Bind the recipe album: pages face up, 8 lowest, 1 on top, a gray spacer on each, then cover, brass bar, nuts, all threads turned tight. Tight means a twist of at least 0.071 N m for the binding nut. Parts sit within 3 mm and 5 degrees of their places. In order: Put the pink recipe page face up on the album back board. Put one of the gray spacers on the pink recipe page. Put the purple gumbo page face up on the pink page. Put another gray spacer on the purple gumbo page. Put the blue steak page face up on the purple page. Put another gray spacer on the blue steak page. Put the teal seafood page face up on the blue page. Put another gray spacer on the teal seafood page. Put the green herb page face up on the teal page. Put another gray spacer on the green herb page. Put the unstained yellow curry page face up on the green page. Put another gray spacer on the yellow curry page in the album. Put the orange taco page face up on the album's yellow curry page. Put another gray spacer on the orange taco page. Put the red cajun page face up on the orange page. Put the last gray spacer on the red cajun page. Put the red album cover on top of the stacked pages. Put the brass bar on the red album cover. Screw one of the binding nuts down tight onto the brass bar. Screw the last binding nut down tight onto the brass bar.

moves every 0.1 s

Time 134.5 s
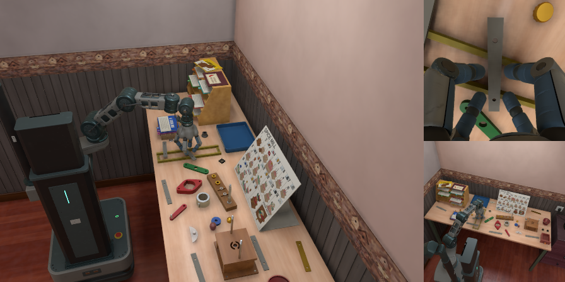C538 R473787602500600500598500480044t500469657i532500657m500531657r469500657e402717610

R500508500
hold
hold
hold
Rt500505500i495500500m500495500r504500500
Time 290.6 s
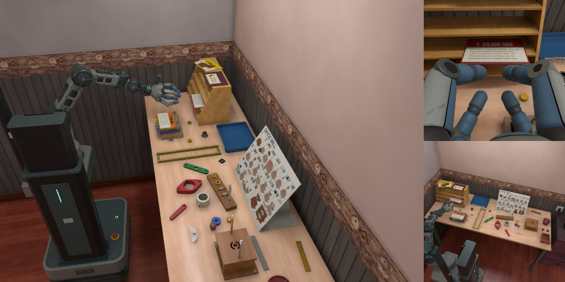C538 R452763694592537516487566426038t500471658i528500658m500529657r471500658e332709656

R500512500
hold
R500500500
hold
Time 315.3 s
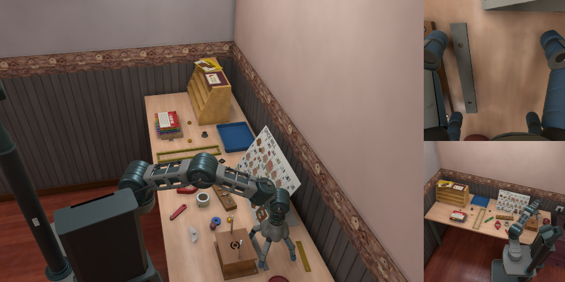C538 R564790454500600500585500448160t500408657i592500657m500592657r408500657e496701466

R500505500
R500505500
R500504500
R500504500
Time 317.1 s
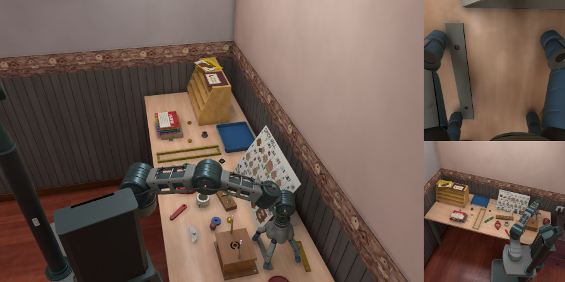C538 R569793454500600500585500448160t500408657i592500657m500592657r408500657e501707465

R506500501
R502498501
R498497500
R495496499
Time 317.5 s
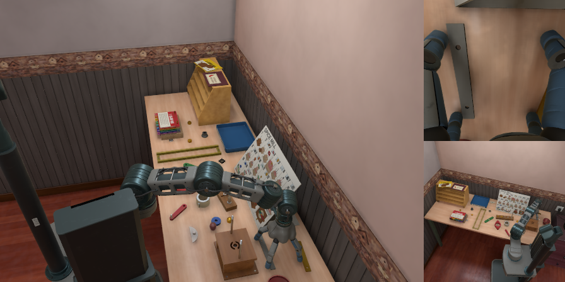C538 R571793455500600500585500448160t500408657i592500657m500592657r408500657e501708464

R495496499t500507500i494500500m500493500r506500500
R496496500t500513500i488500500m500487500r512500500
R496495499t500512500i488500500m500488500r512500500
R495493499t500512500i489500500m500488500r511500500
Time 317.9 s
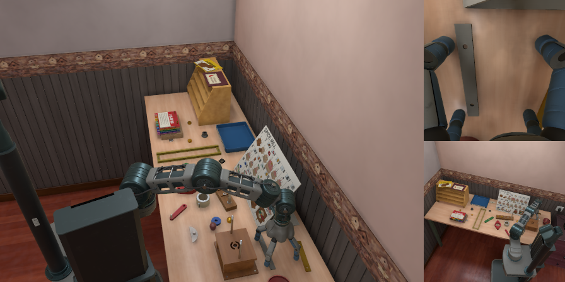C538 R569791454500600500585500448143t500419657i582500658m500582658r418500658e500705465

R494492499t500512500i489500500m500488500r511500500
R495493499t500512500i489500500m500488500r511500500
R497494499t500512500i489500500m500488500r511500500
Rt500512500i489500500m500488500r511500500
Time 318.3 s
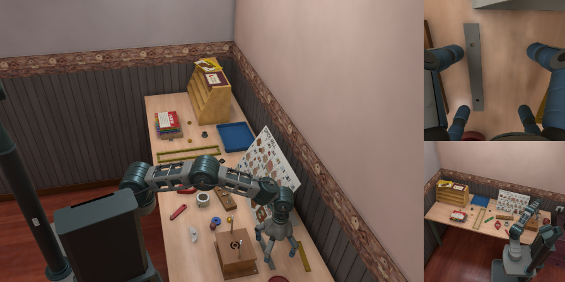C538 R567788454500600500585500448116t500433657i570500658m500568658r430500658e498702465

Rt500512500i489500500m500488500r511500500
Rt500512500i489500500m500488500r511500500
Rt500512500i488500500m500488500r511500500
Rt500512500i488500500m500488500r512500500
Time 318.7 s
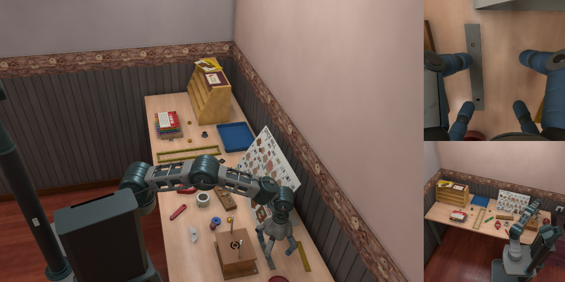C538 R567788454500600500585500448087t500448658i557500658m500555658r442500658e498702465

Rt500512500i488500500m500488500r512500500
Rt500512500i488500500m500488500r512500500
Rt500512500i488500500m500487500r513500500
Rt500505500i487500500m500487500r513500500
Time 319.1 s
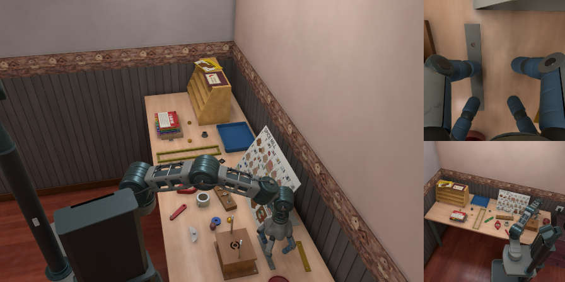C538 R567788454500600500585500448058t500463658i544500658m500541658r456500658e498702465

Rt500505500i488500500m500494500r512500500
Ri494500500m500495500r506500500
Rt500502499i498500499m500498499r502500499
R496500498t500507497i490500496m500488496r510500496
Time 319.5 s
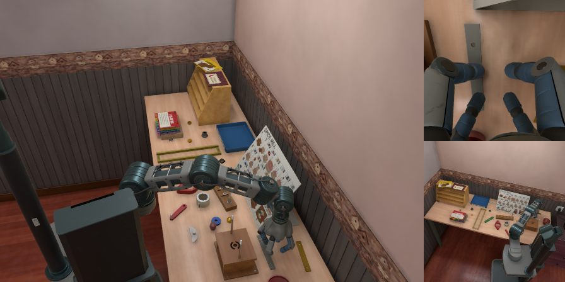C538 R567788454500600500585500448046t500468657i534500658m500533658r466500658e498702465

R490500494t500501500i498500500m500499500r502500500
R486501491
R485503490
R488507492500499500500m500502501
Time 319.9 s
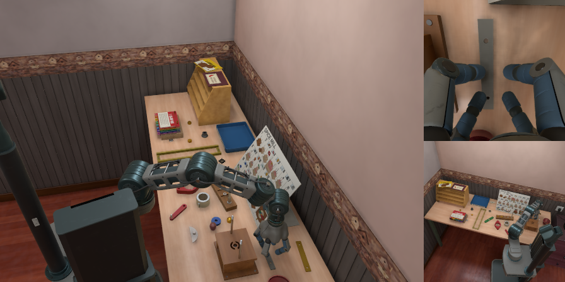C538 R562788451500600500585500448042t500469657i531500657m500531657r469500658e495698465

R493510496t500499500
R498510499
R499509500
R499506499
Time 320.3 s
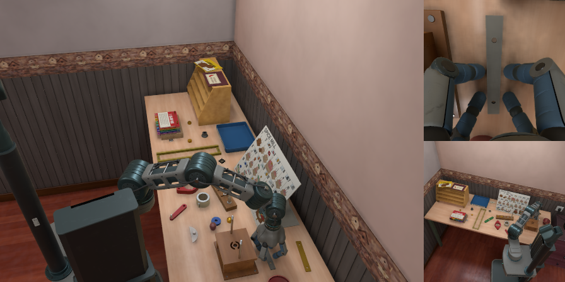C538 R560792450500600500586500449044t500468657i531500658m500532658r469500658e495699465

hold
R500501500
Rt500505500i495500500m500495500r505500500
hold
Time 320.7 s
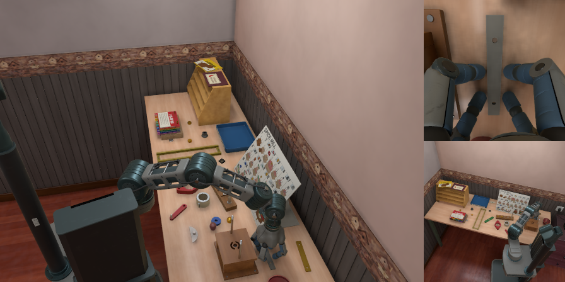C538 R560793450500600500586500448040t500471657i530500658m500530658r470500658e495699465

Ri495500500m500494500
Rt500505500i495500500m500494500r505500500
Rt500505500i495500500m500494500r505500500
Ri495500500m500494500r505500500
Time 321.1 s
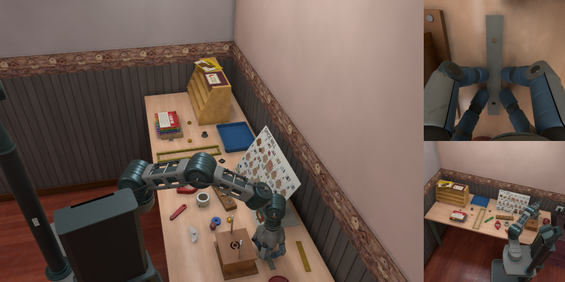C538 R560793450500600500586500448027t500477657i524500658m500523658r476500658e495699465

Rt500505500i495500500m500494500r505500500
Rt500505500i495500500m500494500r505500500
Rt500505500i495500500m500494500r506500500
Rt500505500i494500500m500493500r506500500
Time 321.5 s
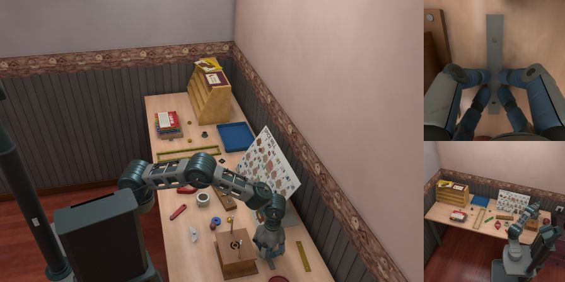C538 R560792450500600500586500448020t500480658i520500658m500519659r480500658e495699465

Rt500500499i494500499m500492499r507500499
Rt500503499i498500499m500496498r504500498
Rt500508496i489500494m500487493r512500494
Rt500514494i481500490m500479488r520500489
Rt500518491i475500486m500473484r526500485
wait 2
R499501500
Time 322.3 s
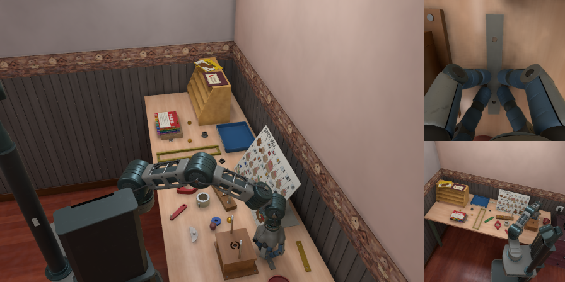C538 R560792450500600500586500448019t500480658i519500658m500519659r480500659e495699465

R498498499
R498492497
R498485496
R498478496
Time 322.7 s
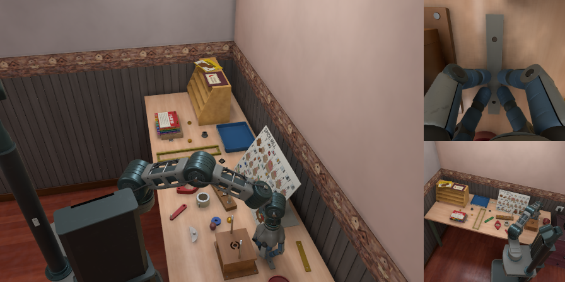C538 R559789449500600500586500448019t500480658i519500658m500519659r480500659e494697464

R498472497
R499466498
R500461499500501500500
R502457501500502498500
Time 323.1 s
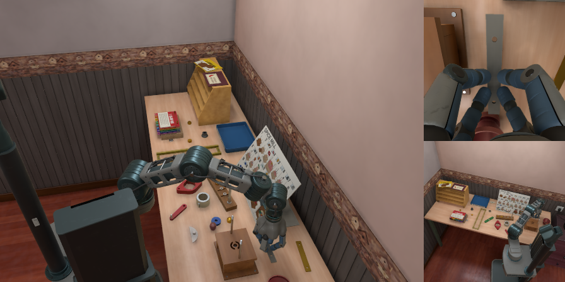C538 R559775448501600500585499448019t500480658i519500658m500519659r480500659e491691465

R505454502500504496500
R508453504500505494500
R511453505500506493500
R513458505500507492500
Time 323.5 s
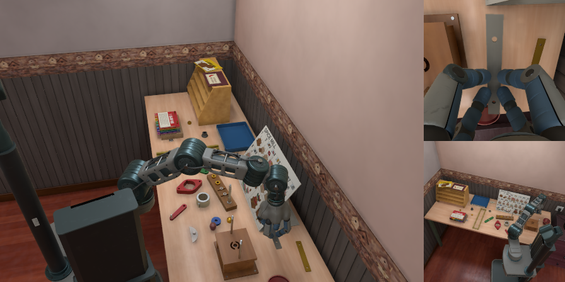C538 R562756449509600499581492442019t500480658i519500658m500519659r480500659e486684466

R512465504500507493500
R509474503500506494500
R506482502500504496500
R503491502
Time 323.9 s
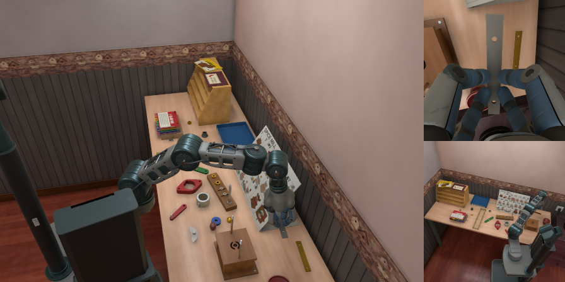C538 R567744450518598498575485436019t500480658i519500658m500519659r480500659e484681467

R501498501500500499500
hold
R500500500
hold
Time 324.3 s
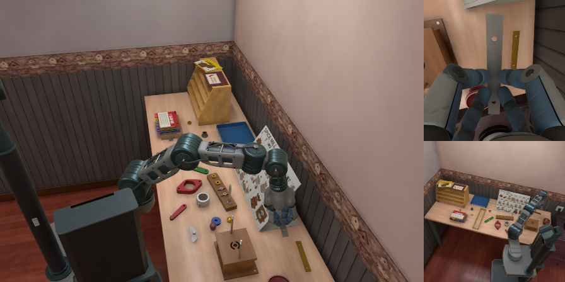C538 R567743451518598498575484436019t500480658i519500658m500519659r480500659e484681467

hold
B502500500
B506500502
B512500503
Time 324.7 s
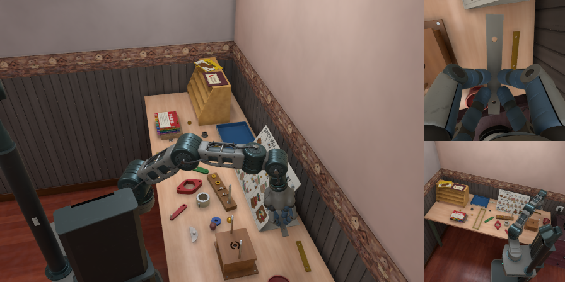C538 R567743452518598498575485436019t500480658i519500658m500519659r480500659e484681468

B519500505
R499499501 B526500507
B533500509
B538500510
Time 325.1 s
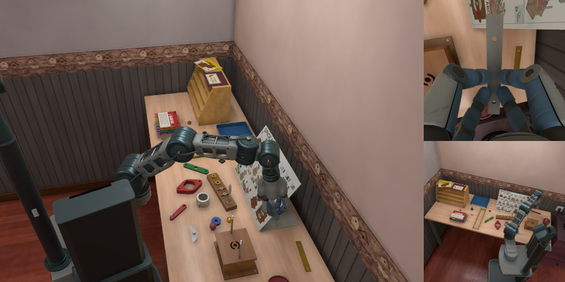C538 R561743464518598498576485437019t500480658i519500658m500519659r480500659e478681479

B543501512
B549501513
B554501513
B558501513
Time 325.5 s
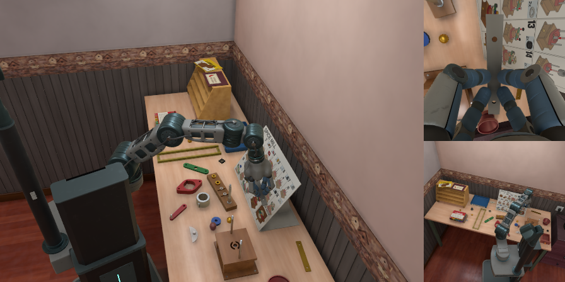C538 R550743490518598499579485440019t500480658i519500658m500519659r480500659e467681501

B561501515
B564501515
B567501516
B569501517
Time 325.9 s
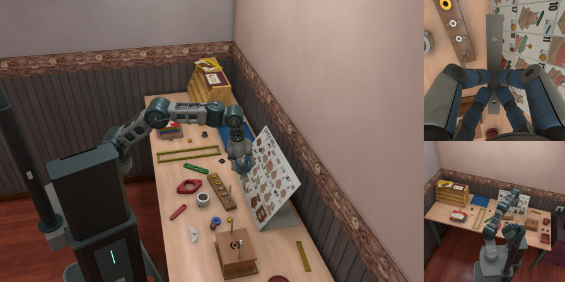C538 R535743522518598500581485444019t500480658i519500658m500519659r480500659e450681529

B570501518
B571501518
B571501518
B571501518
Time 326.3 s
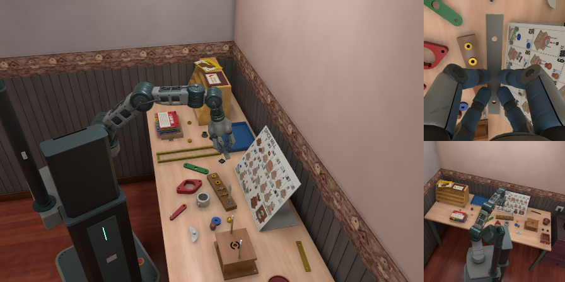C538 R515743557518598501584485449019t500480658i519500658m500519659r480500659e431681559

B569501518
B567501517
B565501516
B562501516
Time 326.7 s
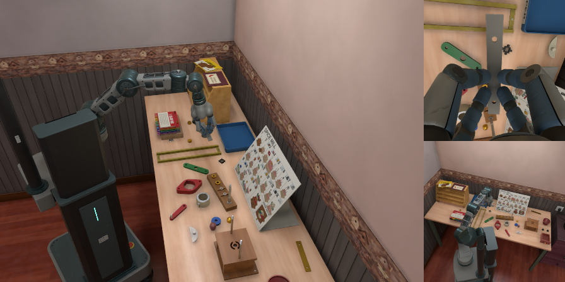C538 R495743589518598502587484453019t500480658i519500658m500519659r480500659e410681587

B559501515
B555501514
B550501512
B544501510
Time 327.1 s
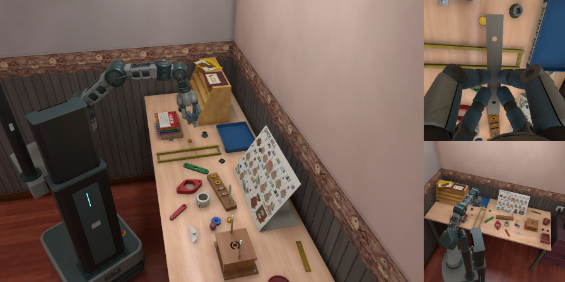C538 R477743615518598502589484457019t500480658i519500658m500519659r480500659e392681609

B539501509
B534501507
B528500506
B521500504
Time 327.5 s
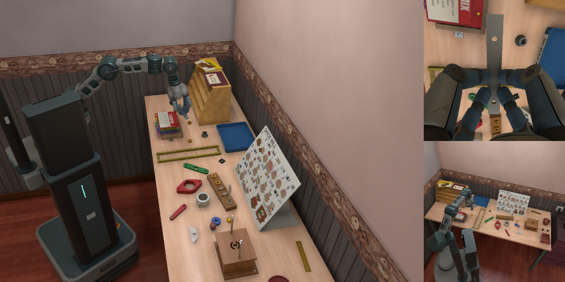C538 R465743630518598503590484460019t500480658i519500658m500519659r480500659e381681622

B514500503
B507500503
hold
hold
